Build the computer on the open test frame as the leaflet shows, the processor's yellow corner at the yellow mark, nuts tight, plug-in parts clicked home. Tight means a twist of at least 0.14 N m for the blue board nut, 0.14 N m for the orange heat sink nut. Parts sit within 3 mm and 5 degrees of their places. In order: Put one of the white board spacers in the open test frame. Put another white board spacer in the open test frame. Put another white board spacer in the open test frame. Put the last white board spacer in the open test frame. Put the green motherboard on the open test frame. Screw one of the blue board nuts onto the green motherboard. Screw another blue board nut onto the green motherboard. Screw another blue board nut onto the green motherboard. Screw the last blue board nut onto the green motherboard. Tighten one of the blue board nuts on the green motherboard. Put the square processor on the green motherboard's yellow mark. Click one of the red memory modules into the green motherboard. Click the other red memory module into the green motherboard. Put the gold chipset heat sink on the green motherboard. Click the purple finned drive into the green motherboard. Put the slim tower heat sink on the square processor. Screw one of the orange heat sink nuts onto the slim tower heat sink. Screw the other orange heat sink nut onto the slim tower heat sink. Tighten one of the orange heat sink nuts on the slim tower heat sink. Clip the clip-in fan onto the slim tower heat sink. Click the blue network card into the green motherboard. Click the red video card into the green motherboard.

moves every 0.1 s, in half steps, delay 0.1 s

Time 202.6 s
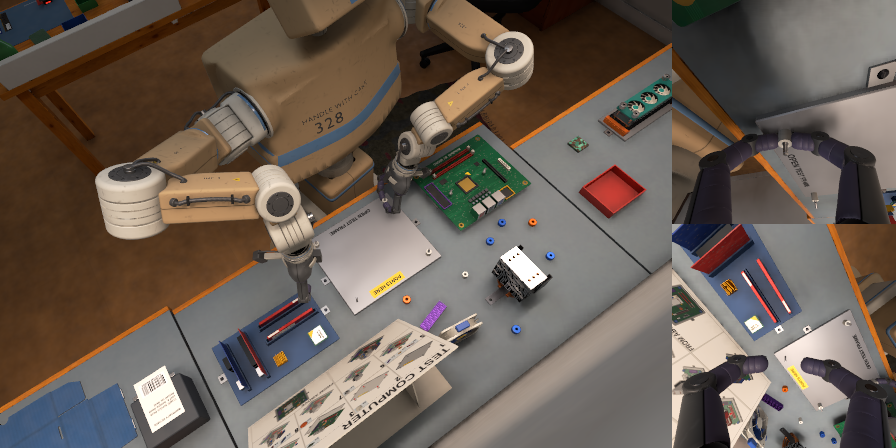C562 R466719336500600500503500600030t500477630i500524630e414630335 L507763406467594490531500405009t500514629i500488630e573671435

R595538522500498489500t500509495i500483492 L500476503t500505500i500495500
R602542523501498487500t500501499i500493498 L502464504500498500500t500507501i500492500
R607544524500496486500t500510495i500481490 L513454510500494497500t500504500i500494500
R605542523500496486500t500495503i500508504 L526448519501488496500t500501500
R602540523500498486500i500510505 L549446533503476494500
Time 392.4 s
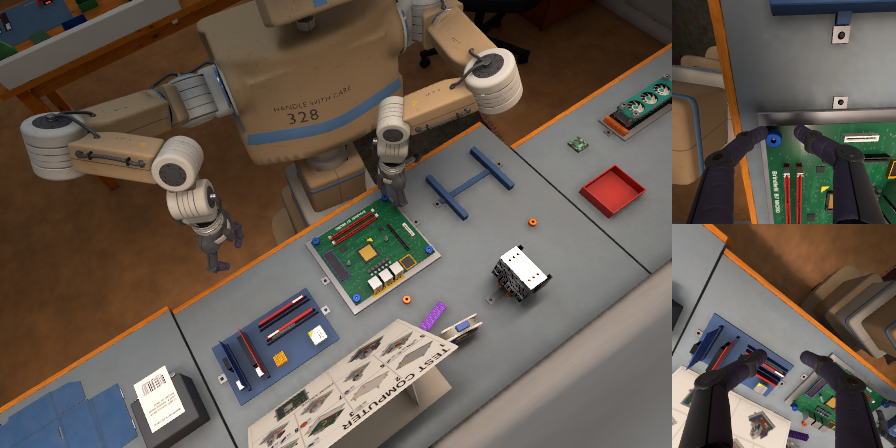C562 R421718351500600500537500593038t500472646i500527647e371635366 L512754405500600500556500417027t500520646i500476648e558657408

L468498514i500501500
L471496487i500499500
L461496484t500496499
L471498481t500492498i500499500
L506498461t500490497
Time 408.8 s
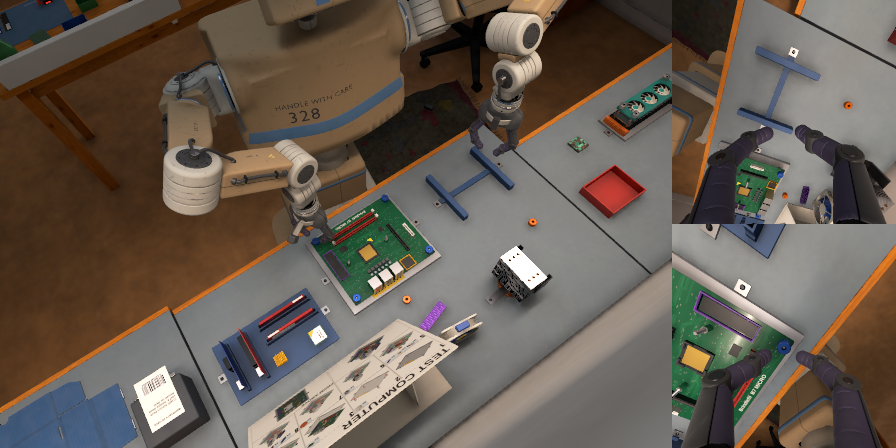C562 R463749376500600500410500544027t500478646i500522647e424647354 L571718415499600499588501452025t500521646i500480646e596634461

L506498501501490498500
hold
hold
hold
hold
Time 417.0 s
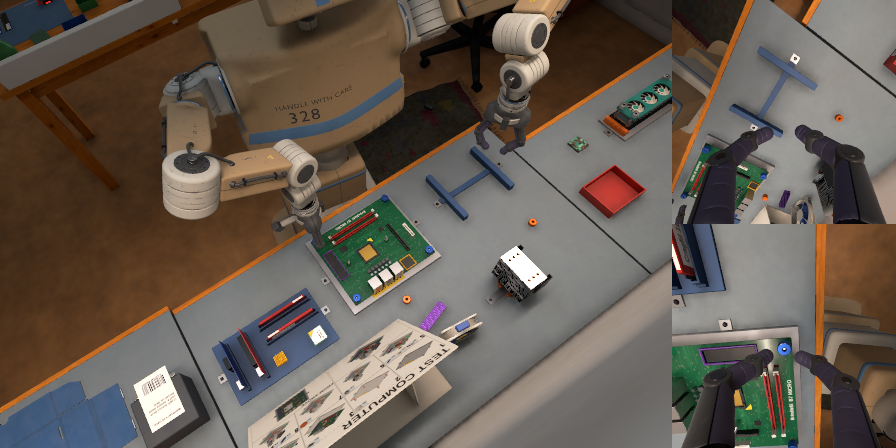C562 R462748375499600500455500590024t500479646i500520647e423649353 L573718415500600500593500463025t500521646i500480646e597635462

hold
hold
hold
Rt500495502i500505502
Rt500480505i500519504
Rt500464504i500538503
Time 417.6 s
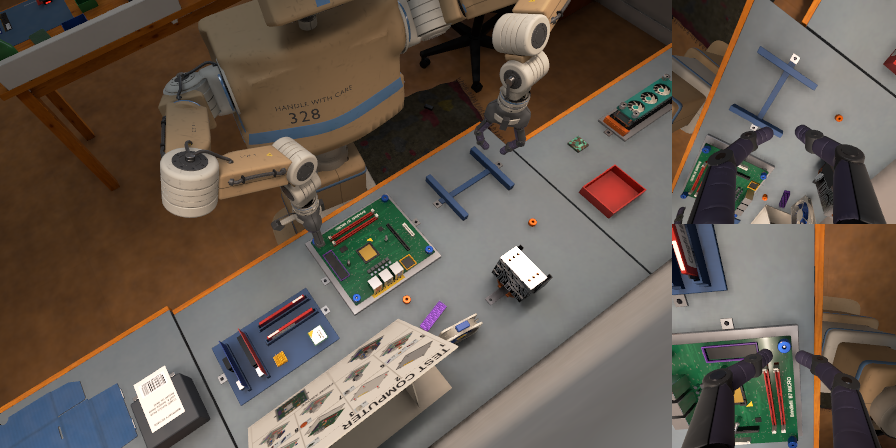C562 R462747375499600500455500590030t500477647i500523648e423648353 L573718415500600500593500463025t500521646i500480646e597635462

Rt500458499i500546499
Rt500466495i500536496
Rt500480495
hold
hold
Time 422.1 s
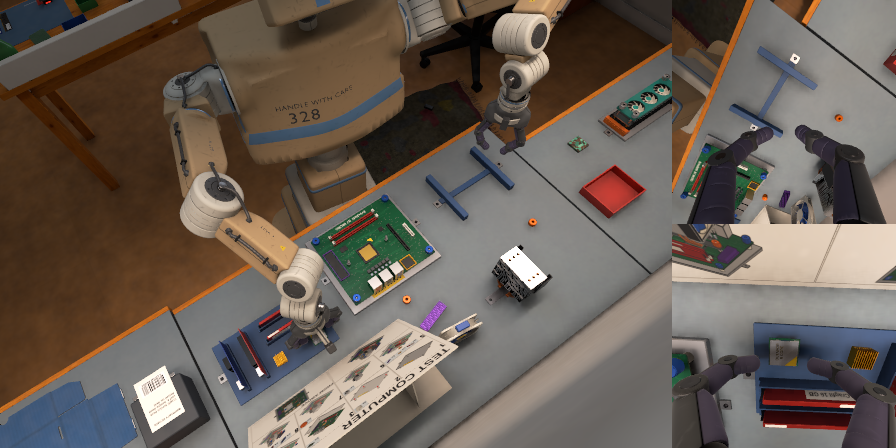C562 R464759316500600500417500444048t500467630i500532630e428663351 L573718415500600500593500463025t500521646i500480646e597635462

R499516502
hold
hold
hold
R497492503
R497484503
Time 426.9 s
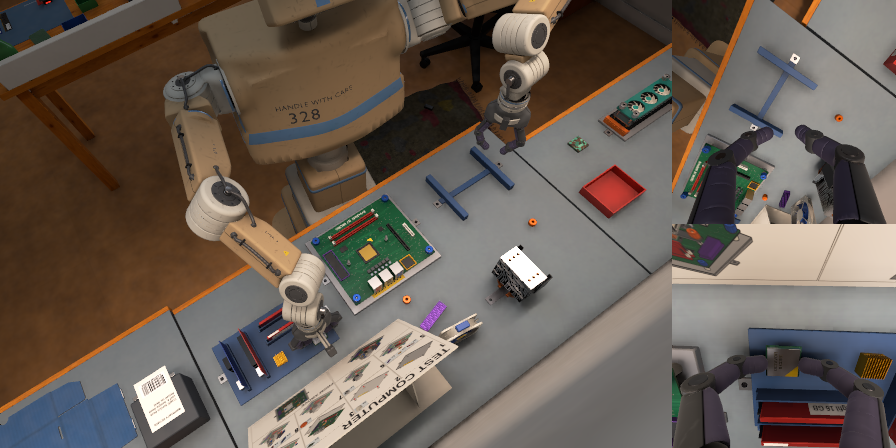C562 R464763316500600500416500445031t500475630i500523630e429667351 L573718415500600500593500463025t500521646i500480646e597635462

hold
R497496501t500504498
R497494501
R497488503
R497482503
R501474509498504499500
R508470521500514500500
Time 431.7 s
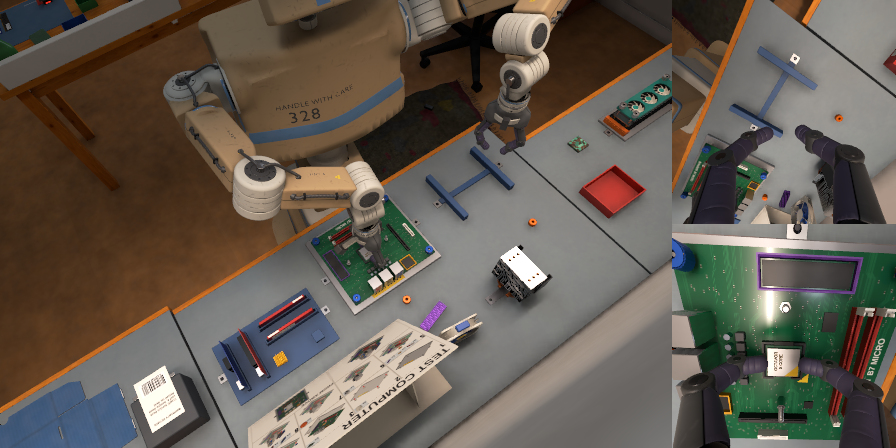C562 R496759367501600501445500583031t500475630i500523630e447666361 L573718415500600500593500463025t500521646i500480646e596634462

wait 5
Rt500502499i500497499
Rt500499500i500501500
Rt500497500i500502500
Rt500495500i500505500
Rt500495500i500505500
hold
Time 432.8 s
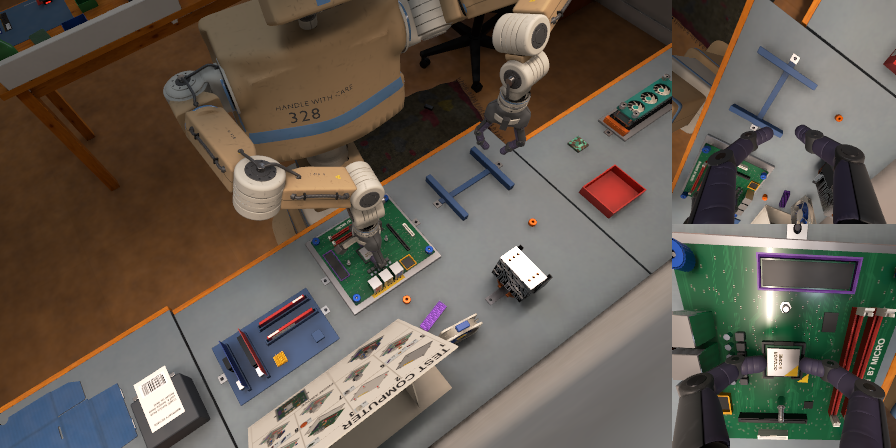C562 R496759367500600501445499583034t500473629i500524630e447666361 L573718415500600500593500463025t500521646i500480646e596634462

Rt500497500
Rt500497501
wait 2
R497498501
R497496501t500498501
R497492501
R497484501
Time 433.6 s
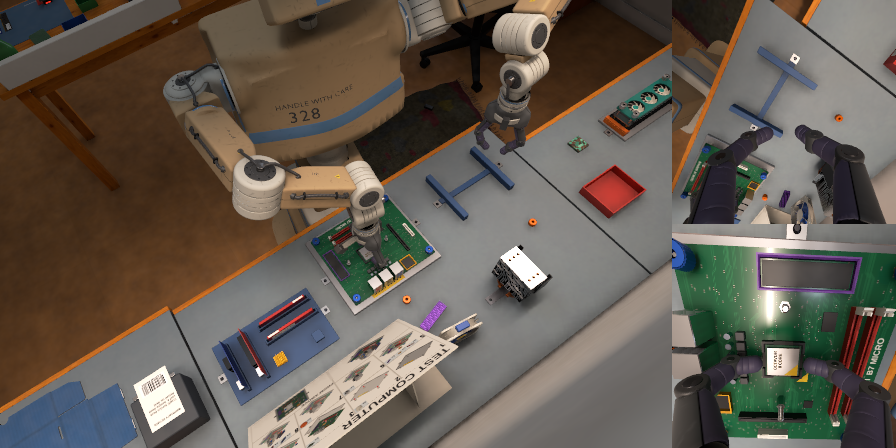C562 R496759367501600501445500583042t500469630i500528630e447666361 L573718415500600500593500463025t500521646i500480646e596634462

R497474501t500501500i500501500
R497466503t500502500
R497458503e498462504
R497452501e498454506
R497456501
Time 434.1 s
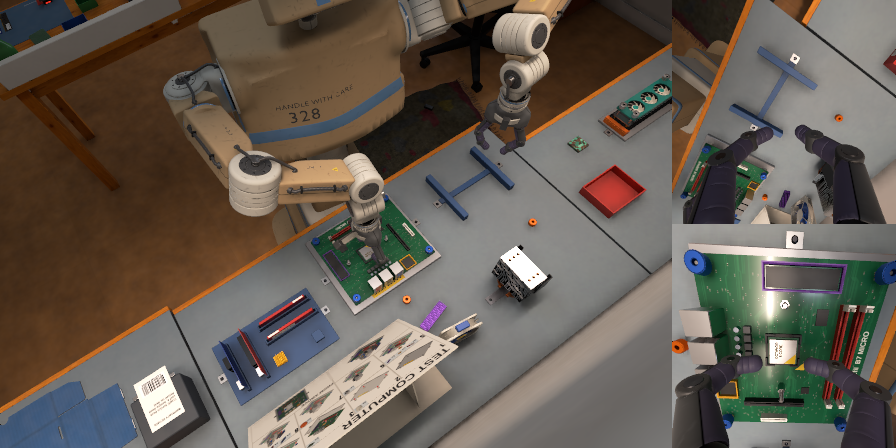C562 R495752367501600501445500583042t500470630i500529630e446661361 L573718415500600500593500463025t500521646i500480646e596634462

R497466501
R497480503
hold
hold
hold
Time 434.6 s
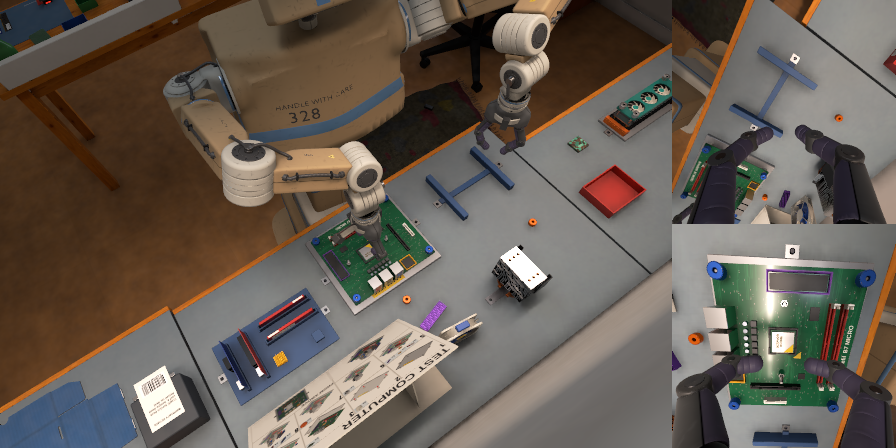C562 R495745368500600501445499583042t500470630i500529630e445655361 L573718415500600500593500463025t500521646i500480646e596634462

R497498501t500498503i500503503
Rt500489510i500513511
Rt500475516i500529516
Rt500465513i500536513
Rt500468506i500531506
Rt500480500i500518500
hold
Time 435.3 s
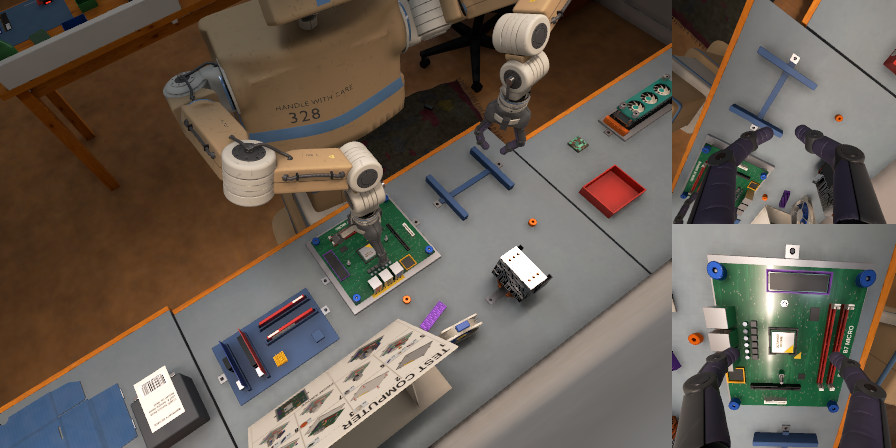C562 R496745368500600501445499583117t500434647i500567648e445655361 L573718415500600500593500463025t500521646i500480646e596634462

hold
Rt500500499i500499500
R494492498501508498500t500512500i500488500
R491488496501516498500
R485484489502530496500t500511500i500489500
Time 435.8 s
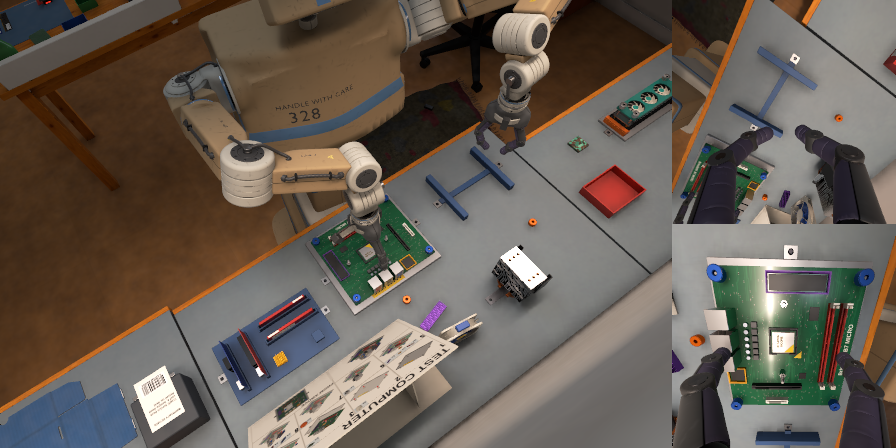C562 R495745367501600501448499585117t500433647i500567647e445655361 L573718415500600500593500463025t500521646i500480646e596634462

R480482485502540496500t500507499i500490499e474482489
R474486480502548496500t500506500i500489500e467482486
R470488479501552494500t500505500i500489500
R467492475501552494500t500506500i500488500
R467494475501552494500t500507500i500488500
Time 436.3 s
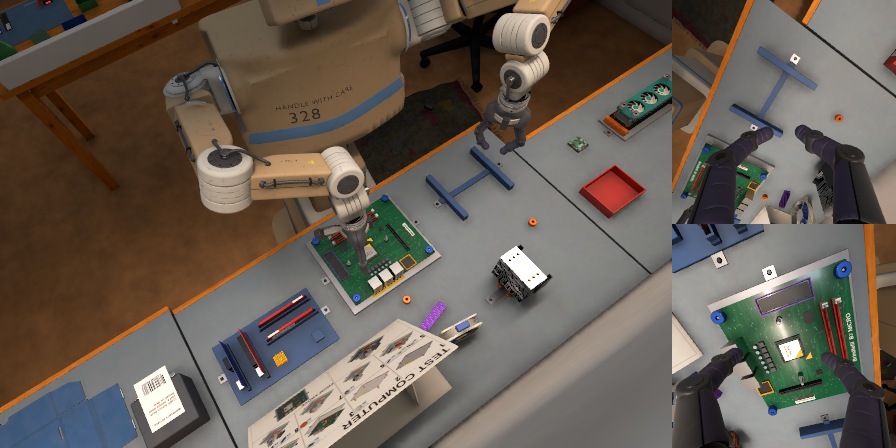C562 R490741362506600501485500599090t500444646i500550647e437652357 L573718415499600500593500463025t500521646i500480646e596635462

R469496476500550496500t500508500i500488500
R470496474500552496500t500508500i500488500e464498487
R469498476501552494500t500508500i500488500e465488491
R469498476499552493500t500508500i500488500
R467498475498552495500t500508500i500488500
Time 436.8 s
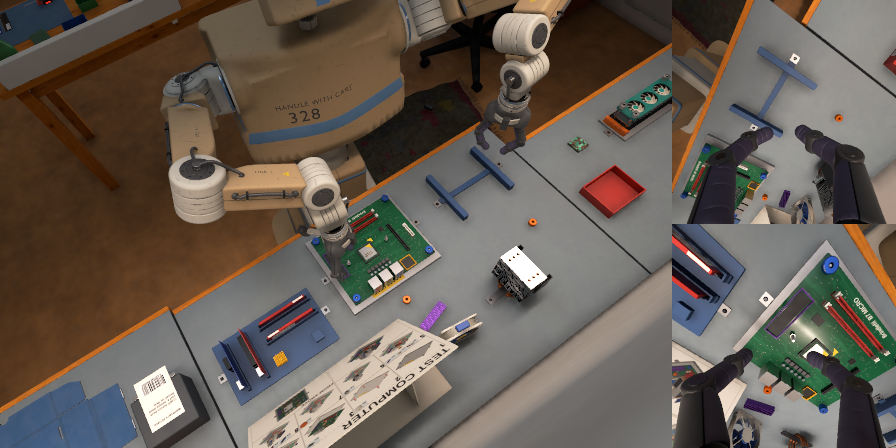C562 R482741355511599497532499595060t500456646i500533647e426652353 L573718415499600500593500463025t500521646i500480646e597635462

R469498476497550497500t500511500i500488500
R471500477497550497500t500512500i500494500
R469500476495552496500t500512500i500495500
R469500476495552496500t500513500e480500496
R469500476495552496500t500505498i500490497e485488500
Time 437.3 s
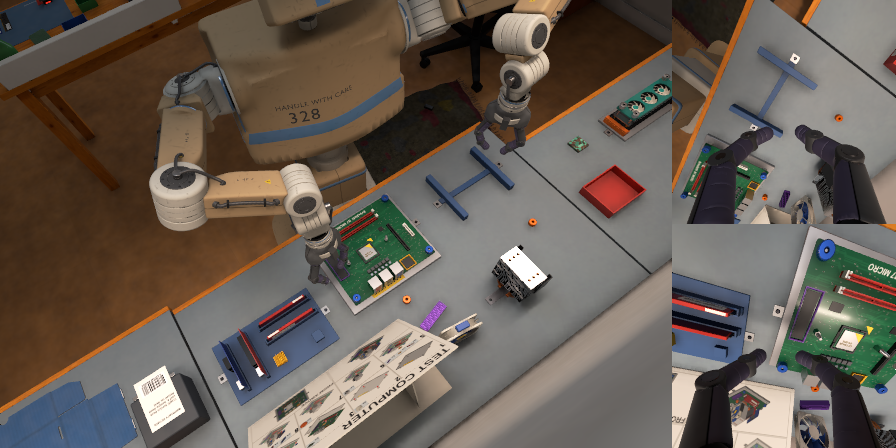C562 R475742348511599489572500570031t500473646i500521647e418654350 L573718415499600500593500463025t500521646i500480646e597635462

R469500476495552496500t500519492i500470486e488486502
R470500474494552498500t500508498i500490497
R469500476494552498500t500517494i500481491
R471500477494552498500t500493504i500518507e501490503
R471500477494552499500i500517506e505484504
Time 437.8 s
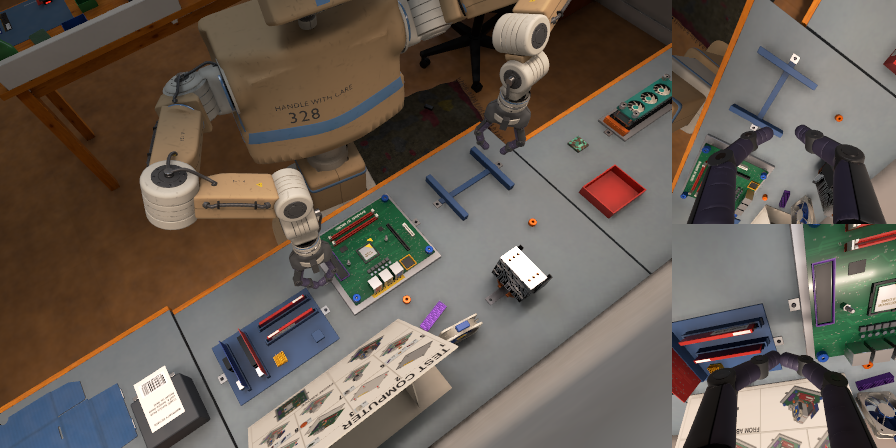C562 R467742341507598480596499529000t500489642i500502640e414652350 L573718415500600500593500463025t500521646i500480646e597635462

R472498475494552499500
R471500477496550500500
R470500474496552500500e516494504
R470502474495552502500e519488506
R472502475493552501500e521490507
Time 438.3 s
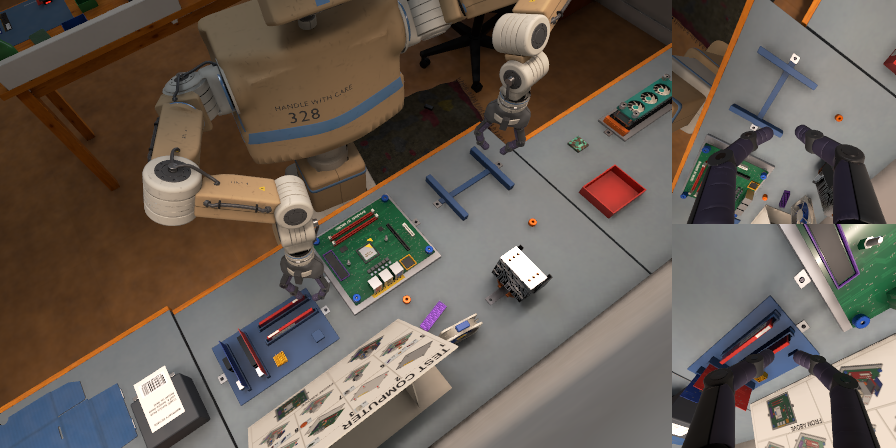C562 R459743334495597475598500481022t500481646i500519646e415650351 L573718415500600500593500463025t500521646i500480646e597634462

R473502477493550501500e521492507
R472502475495550502500
R472504475497552503500
R473510476496552505500
R476514479496548505500e528520501
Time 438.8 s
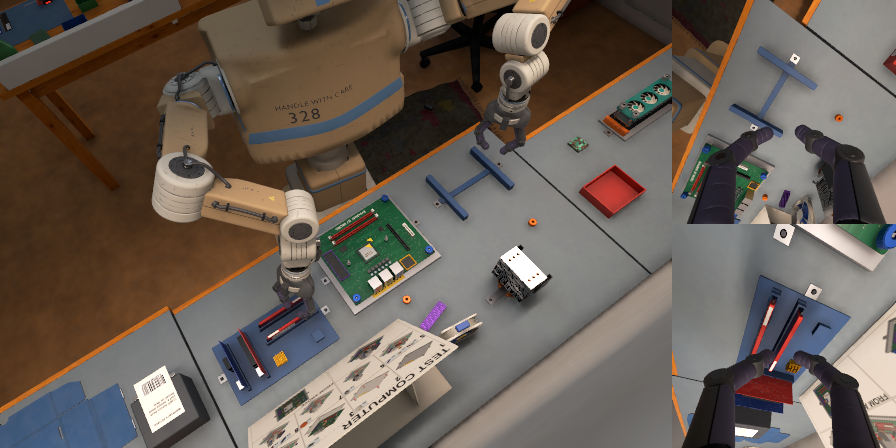C562 R452744327481595476579500438022t500481646i500519646e420650352 L573718415500600500593500463025t500521646i500480646e597635462

R478516484496544505500e533512505
R485512489497534503500e528510505
R492508494497522501500
R496504498497510501500
hold
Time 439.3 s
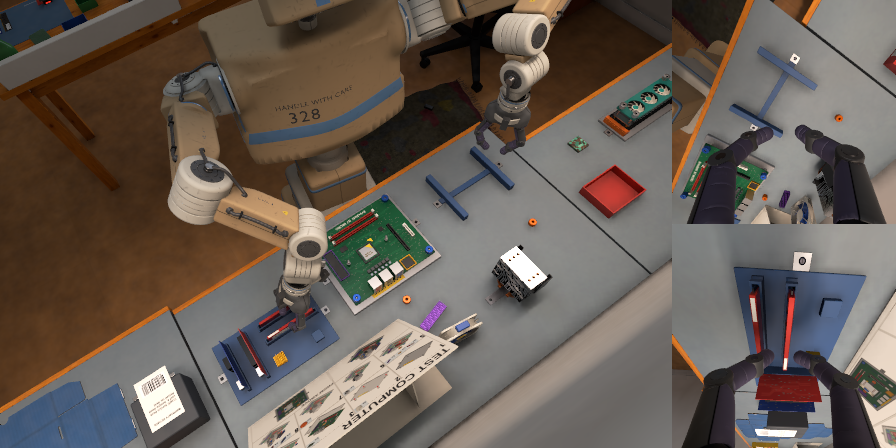C562 R448748323472594481556500417022t500481646i500519646e426653352 L573718415500600500593500463025t500521646i500480646e597635462

hold
hold
hold
R498506499
R501516498501500498500
R503526497
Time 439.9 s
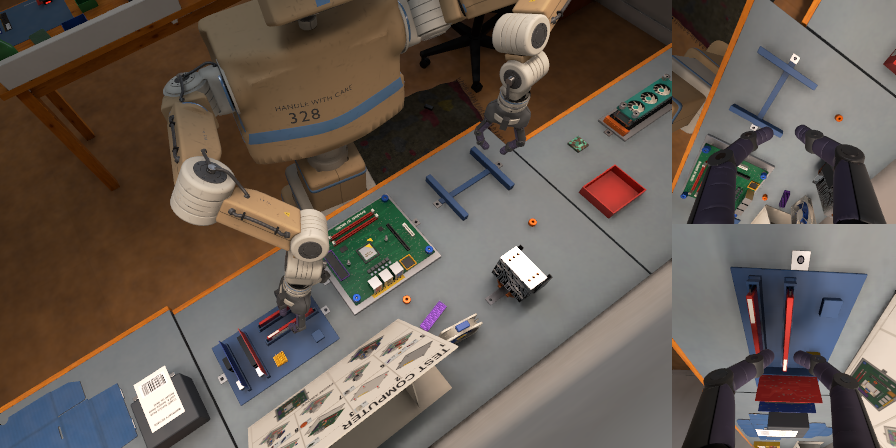C562 R448749323471594481555500417022t500481646i500519646e427654353 L573718415500600500593500463025t500521646i500480646e597635462

R503530499
R500524500
R497514501
R497506503
hold
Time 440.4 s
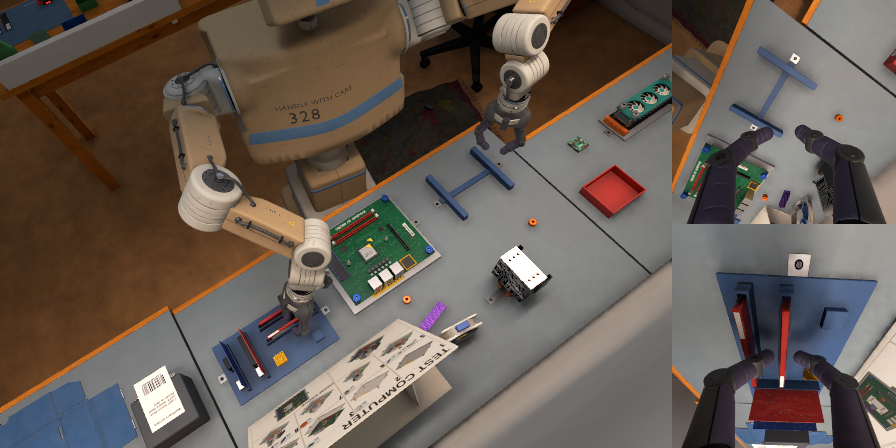C562 R449756322472594481555500417022t500481646i500519646e428659352 L573718415500600500593500463025t500521646i500480646e597635462

hold
Rt500504500i500495500
hold
Rt500504500i500495500
Rt500504500i500495500
Rt500504500i500495500
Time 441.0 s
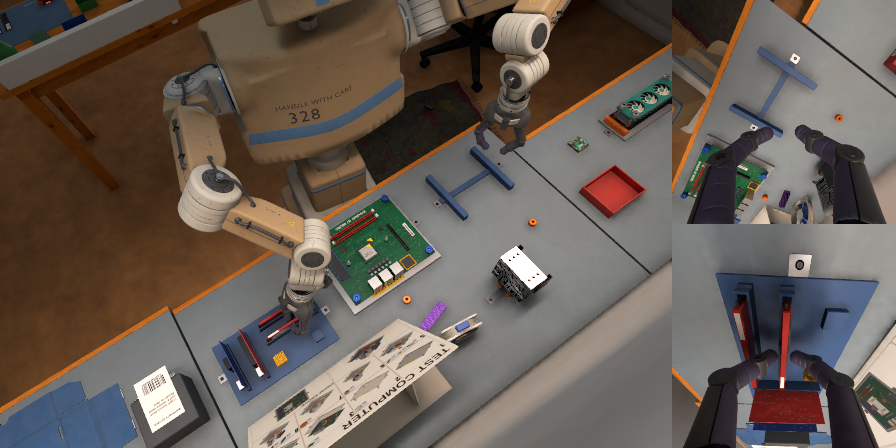C562 R449756322472594481555500417013t500485646i500514647e428659352 L573718415500600500593500463025t500521646i500480646e597635462

Rt500504500i500495500
Rt500504500i500495500
Rt500504500i500495500
Rt500505498i500492496
Rt500514492i500477487
Rt500523486i500465476
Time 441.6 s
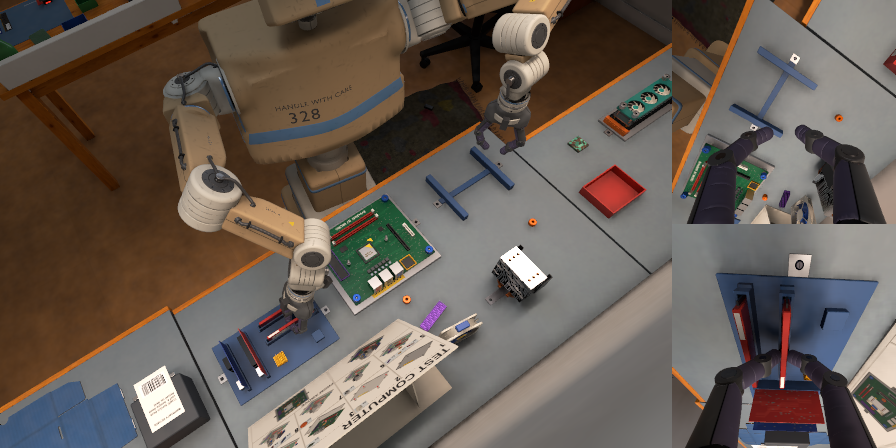C562 R449756322472594481555500417004t500489646i500510647e428659352 L573718415500600500593500463025t500521646i500480646e597635462

Rt500525485i500464475
hold
hold
R497490501
R497480501
R497468501
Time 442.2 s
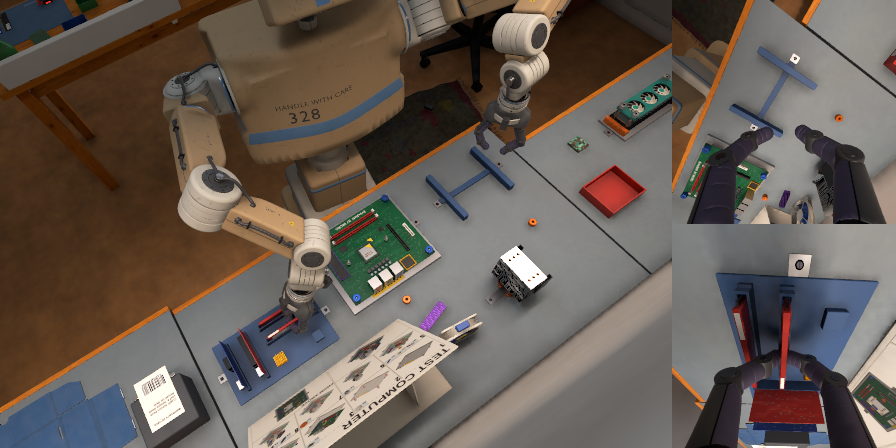C562 R449755322472594481555500417000t500491645i500508646e428659352 L573718415500600500593500463025t500521646i500480646e597635462

R498460504500498500500
R501454509500488500500
R504454515500476500500
R512462527500456500500e488458508
R519468541500436500500
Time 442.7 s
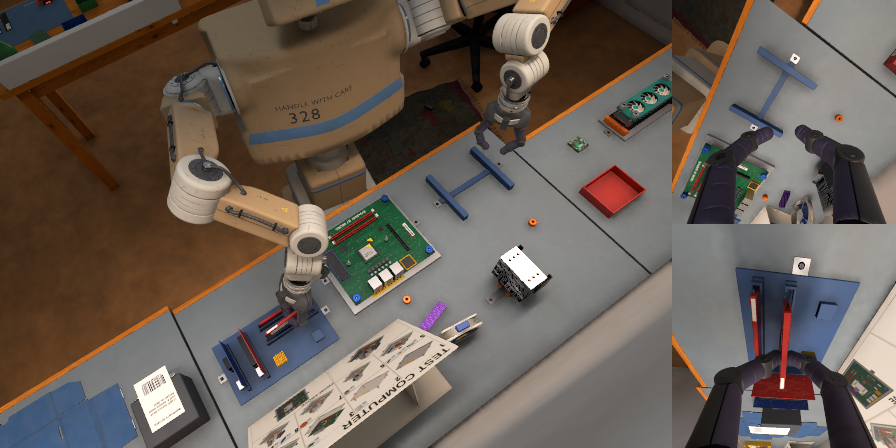C562 R450746324474594479563500422000t500491645i500508646e425651353 L573718415500600500593500463025t500521646i500480646e597635462

R524478551500424500500
R528486556500420500500
R532490557500420500500
R531492559502420501500e491480507
R529494558502420501500e490486504
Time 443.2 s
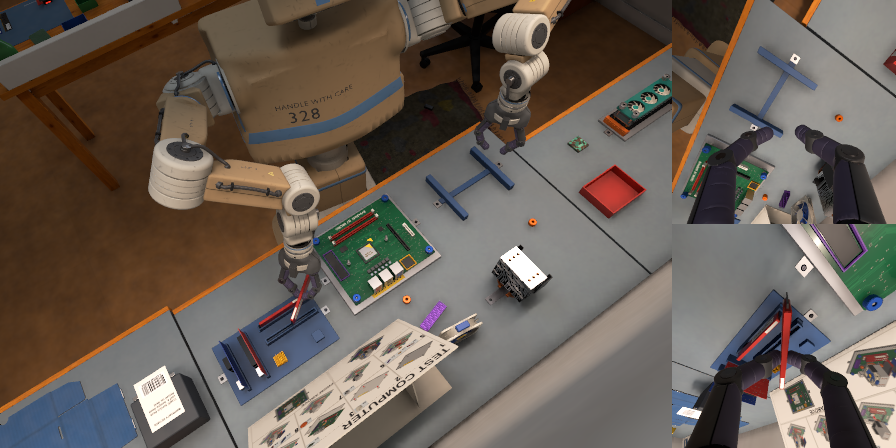C562 R458741336493594466598500479000t500491645i500508646e421643354 L573718415499600500593500463025t500521646i500480646e597634462

R529496558500420500500e487492501
R532496557501420498500e483494499
R532496557502420501500e480498496
R532496557502418501500e479506493
R530496556500418500500e478510491
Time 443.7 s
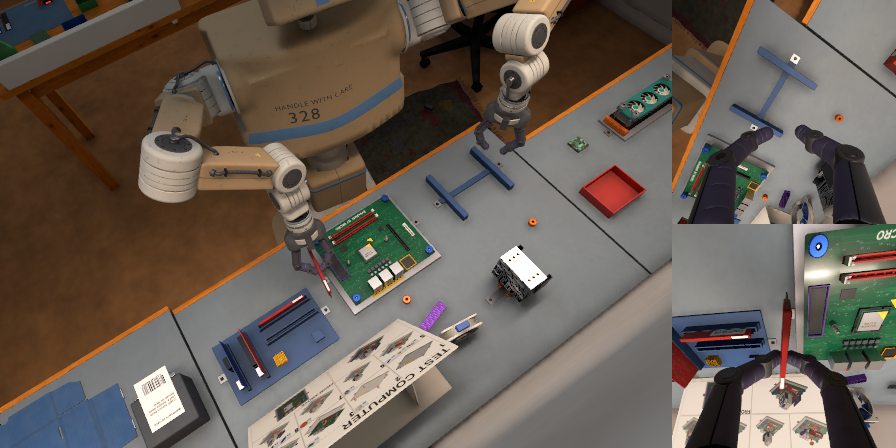C562 R468740351517594470587500550000t500491645i500508646e418640355 L573718415499600500593500463025t500521646i500480646e597635462

R533496555501418498500e480512491
R531496555502420501500
R532498557502418501500
R535498556501416498500
R534500554501418498500
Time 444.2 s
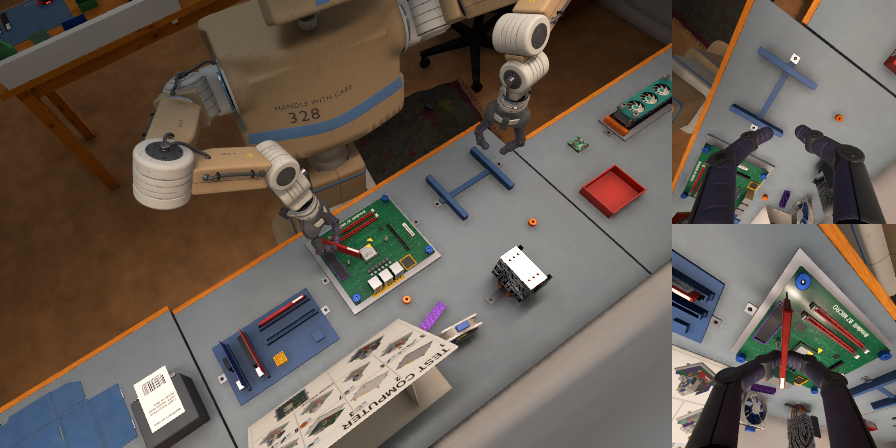C562 R477739367532594490529500596000t500491645i500508646e415642353 L573718415500600500593500463025t500521646i500480646e597635462

R534502554500418500500e524510499
R531508550500422500500e532512501
R528514542500430500500e538514503
R518516529501448498500
R509512519501464498500
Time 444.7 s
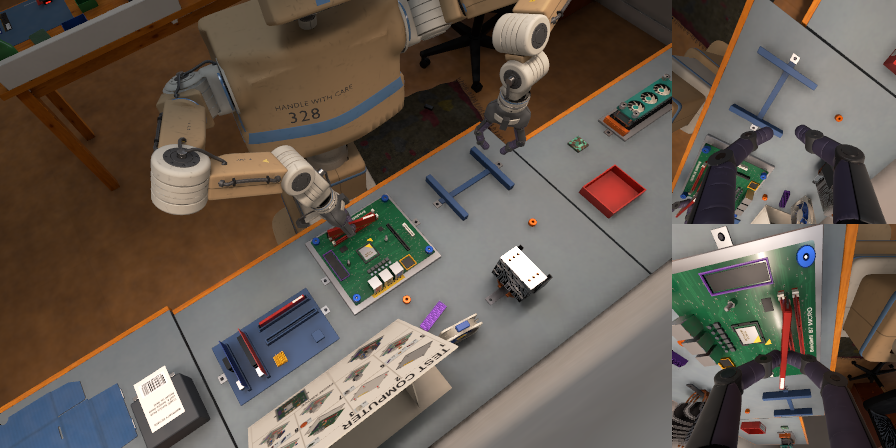C562 R486742380530594514459500591000t500491645i500508646e421646353 L573718415500600500593500463025t500521646i500480646e597635462

R501506509498482499500
R497500503498494499500
hold
hold
hold
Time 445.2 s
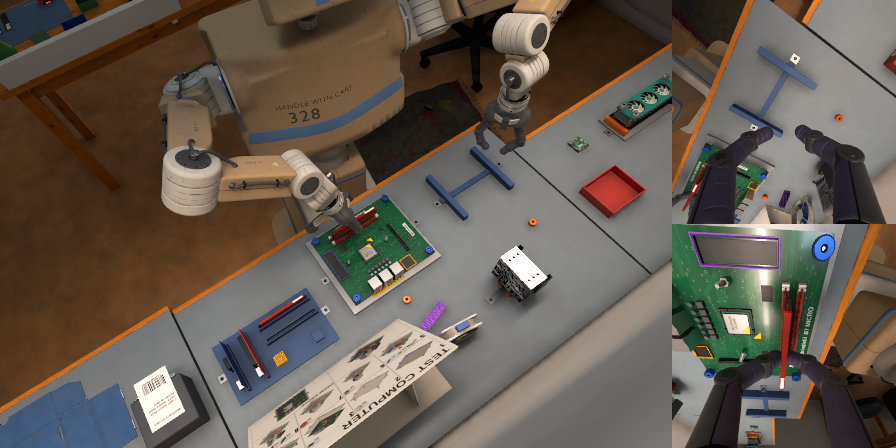C562 R488744383528594518444500583000t500491645i500508646e424647354 L573718415500600500593500463025t500521646i500480646e597635462

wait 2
R499498502502500501500
R500502500504500502500
R500504500504498502500
R498504499504498502500
R497506501504498502500
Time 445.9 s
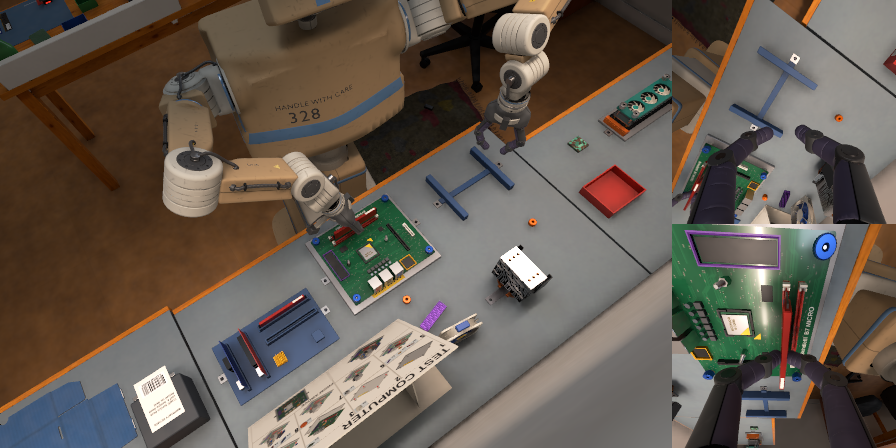C562 R488744382527594520444498583000t500491645i500508646e424648353 L573718415500600500593500463025t500521646i500480646e597635462

R497510501504500502500
R497512501
R497512501
R497508501
R499504502
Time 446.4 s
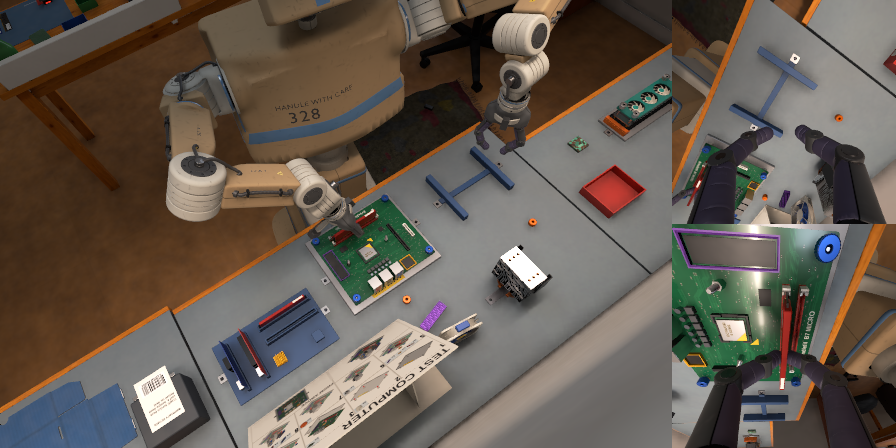C562 R488747382526594523444495582000t500491645i500508646e425651353 L573718415500600500593500463025t500521646i500480646e597635462

hold
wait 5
Rt500513494i500480490
Rt500501500i500499500
Rt500498500i500502500
Rt500497500i500503500
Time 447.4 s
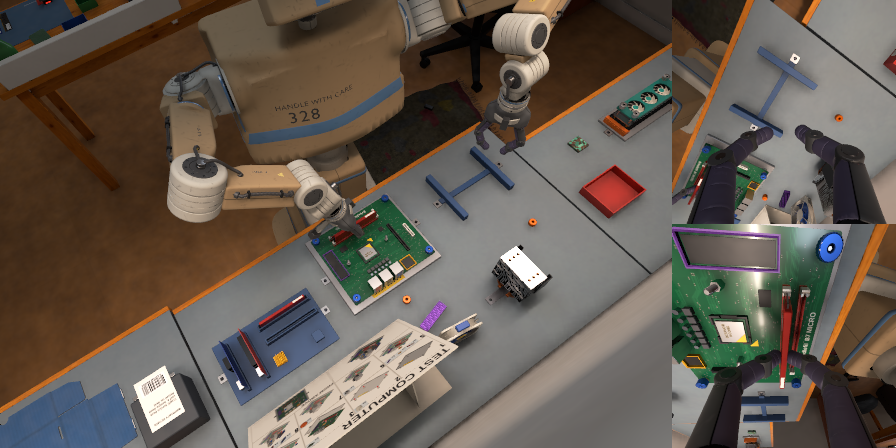C562 R488748382526594523444496582003t500490645i500510646e425651353 L573718415500600500593500463025t500521646i500480646e597635462

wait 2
Ri500502500
Rt500499500
R497494501t500498501i500502500
R497484501
R497476501
